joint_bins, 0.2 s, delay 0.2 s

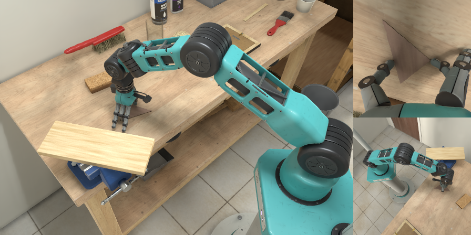R joints 24 56 70 3 54 -97, 573 -252 890, -1 -3 -100, 32 95 -3, 65, tips 0 -41 118, 19 84 110, 0 40 117, -19 84 110. Camera 378 441 1721, 3 -63 -78, -100 -4 0

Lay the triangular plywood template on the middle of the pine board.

128 128 129 128 127 128 100 128 131 132 128 128 128 128 123 130 128 128 128
